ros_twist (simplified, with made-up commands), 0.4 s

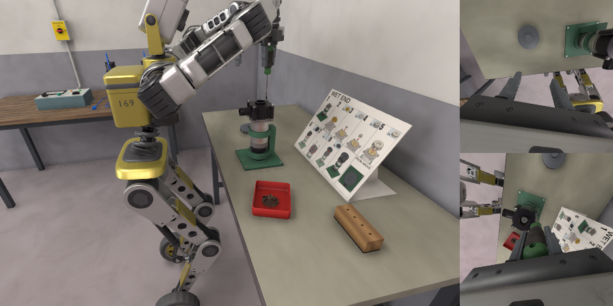R 430 82 396, 0 1 -100, 85 53 0, 32. L 359 301 367, 0 0 -100, -31 -95 0, 58. Base. Camera 118 -868 565, 14 86 -49, 98 -17 -2

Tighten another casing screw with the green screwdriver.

right_twist: {linear: {x: 0.001, y: 0.001, z: 0.000}, angular: {x: -0.01, y: 0.00, z: -1.06}}
right_gripper: {position: 0.023}
left_twist: {linear: {x: 0.000, y: 0.000, z: 0.000}, angular: {x: 0.00, y: 0.00, z: 0.00}}
left_gripper: {position: 0.058}
cmd_vel: {linear: {x: 0.000, y: 0.000}, angular: {z: 0.000}}
